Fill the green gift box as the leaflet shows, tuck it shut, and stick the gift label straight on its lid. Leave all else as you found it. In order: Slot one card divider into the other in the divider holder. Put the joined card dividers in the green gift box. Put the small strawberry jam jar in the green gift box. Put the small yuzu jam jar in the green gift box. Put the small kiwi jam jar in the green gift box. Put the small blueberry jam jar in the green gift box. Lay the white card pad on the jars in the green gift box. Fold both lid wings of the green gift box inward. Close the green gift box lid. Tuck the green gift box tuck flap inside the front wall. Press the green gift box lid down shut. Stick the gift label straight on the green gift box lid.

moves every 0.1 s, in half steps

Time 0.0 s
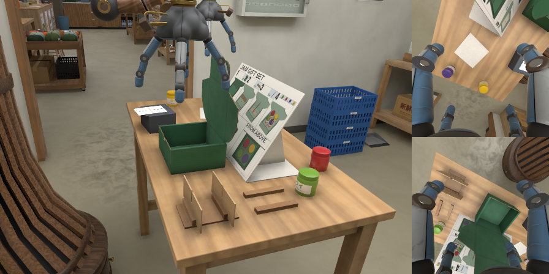C525 R488547442500600500498500600195t500390679i609500679m500609679r391500679e430439363 L502546580500600500502500400196t500610679i610500679m500390679r390500679e404509564

R497498501 L497498501i499500500m500501500r501500500
R496506499500506500500t500506500i494500500m500494500r506500500 L497498501498506495500t500494500i494500500m500506500r506500500
R493520491500516500500t500512500i489500500m500489500r511500500 L497498503495514485500t500488500i488500500m500512500r512500500
R488540480500530500500t500511500i489500500m500489500r511500500 L494500504490522477500t500489500i489500500m500512500r512500500
R485558473501542498500t500509500i489500500m500489500r511500500 L492500503486532469500t500491500i489500500m500511500r511500500
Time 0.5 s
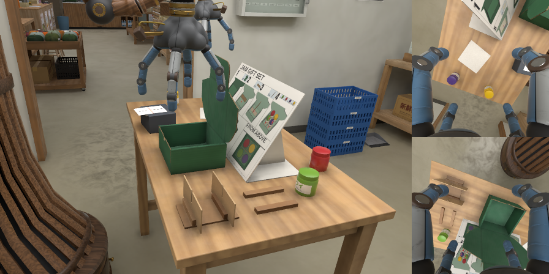C525 R487554438499600500516500599176t500402679i598500679m500598679r402500679e427443362 L503546580513599494488495401175t500598679i597500679m500403679r403500679e399512565

R480570469501550498500t500506500i489500500m500489500r511500500e472554496 L492500503485536462500t500494500i489500500m500511500r511500500
R479574464498554499500t500505500i489500500m500489500r511500500e471554497 L492500503483536461500t500495500i489500500m500511500r511500500
R483574466498554499500t500505500i489500500m500489500r511500500e471558502 L494502504483536461500t500494500i489500500m500511500r511500500
R482572468500552500500t500507500i489500500m500489500r511500500e468558500 L496504505485538462500t500493500i489500500m500511500r511500500
R485558473501542498500t500508500i489500500m500489500r511500500 L496502505485538462500t500492500i489500500m500511500r511500500
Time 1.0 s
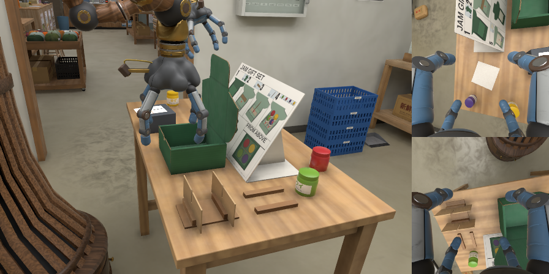C525 R482574428499600500562500579150t500412679i581500679m500581679r419500679e418458360 L503546579540587471451494413149t500588679i581500679m500419679r419500679e383520566

R489542479499530497500t500508500i489500500m500489500r511500500 L495502507483536461500t500492500i489500500m500511500r511500500
R494524489498518499500t500508500i489500500m500489500r511500500 L495502507483536461500t500491500i488500500m500512500r512500500
Rt500509500i489500500m500489500r511500500 L497504507482536463500t500491500i488500500m500512500r512500500
Rt500509500i488500500m500488500r512500500 L498502506485532466500t500491500i488500500m500512500r512500500
Rt500509500i488500500m500488500r512500500 L498502506489526474500t500491500i488500500m500512500r512500500
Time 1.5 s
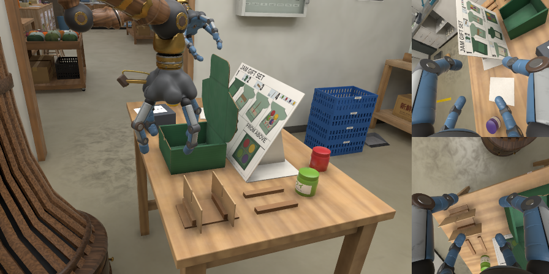C525 R481579426500600500570500571119t500426679i565500679m500565679r435500679e414463360 L503546580552565444424504435118t500574679i564500679m500437679r437500679e376521569

R497498501t500509500i488500500m500488500r512500500 L497500501491516484500t500490500i488500500m500512500r512500500
Rt500511500i487500500m500487500r513500500 Lt500488500i488500500m500512500r512500500
Rt500512500i487500500m500487500r513500500 Lt500488500i487500500m500513500r513500500
Rt500512500i487500500m500487500r513500500 L497498501t500488500i487500500m500513500r513500500
Rt500513500i487500500m500487500r513500500 Lt500487500i487500500m500513500r513500500
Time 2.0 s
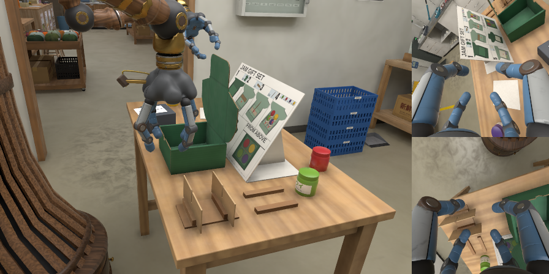C525 R481579426500600500570500571083t500443679i546500679m500546679r454500679e414463360 L503546579552560440422506438081t500556679i545500679m500455679r455500679e377521570

Rt500513499i487500499m500487499r513500499 Lt500487500i487500500m500513500r513500500
Rt500513499i487500499m500487499r513500499 Lt500487500i487500500m500513500r513500500
R497496503t500513500i487500500m500487500r513500500 L497498501t500487499i487500499m500513499r513500499
Rt500512500i490500500m500490500r510500500 Lt500487499i493500499m500507499r507500499
Rt500512500i495500500m500495500r505500500 Lt500487500i494500500m500506500r506500500
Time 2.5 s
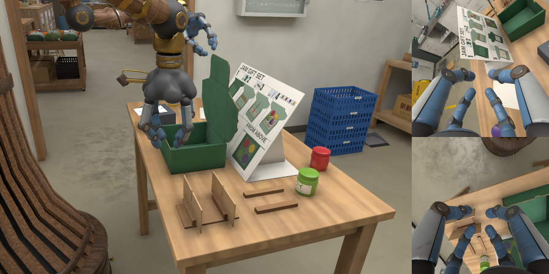C525 R481579427500600500570500571045t500463679i528500679m500528679r472500679e414463360 L503546580552560440422506438044t500535679i529500679m500472679r472500679e377521570

Rt500512500i496500500m500496500r504500500 Lt500489500i497500500m500503500r503500500
Rt500503499i493500498m500493498r507500498 Lt500498499i493500498m500507498r507500498
Rt500499500i499500500m500499500r501500500 Lt500501500i499500500m500501500r501500500
Rt500503500 Lt500497499i496500498m500504498r504500498
Rt500509497i491500495m500491495r509500495 L498498499501502498500t500488496i487500494m500513494r512500494
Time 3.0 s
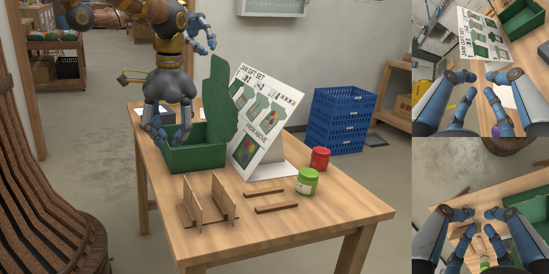C525 R481579427500600500570500571034t500471679i525500679m500525679r475500679e414463360 L503546580552560440422506438031t500527678i523500678m500477678r477500678e377521570

Rt500516493i480500489m500480489r520500489 L500494494501504496500t500482492i478500488m500522488r522500488
Rt500501501i502500501m500502501r498500501 L502490488500506496500i481500489m500519489r519500489
Rt500500501i501500501m500501501r499500501 L505488482498508495500t500507504i512500506m500487506r488500506
Rt500493504i513500506m500513506r487500506 L506488479498510493500e509494510
Ri507500503r493500503 L508486473500514489500e509494514
